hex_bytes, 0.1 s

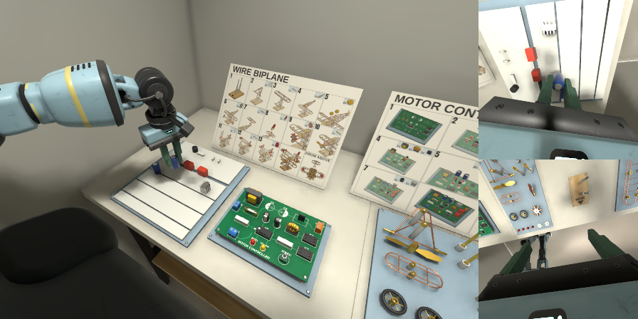R 490 166 -18, 0 100 0, 85 0 -52, 110. L -183 401 456, 1 100 1, -76 1 -65, 21. Base. Head 31 41. Camera 490, 0 66 75, 100 0 0

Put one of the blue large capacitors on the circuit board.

8008008008008008000008BF75B7F97EA7F2A42DDF800800800800800
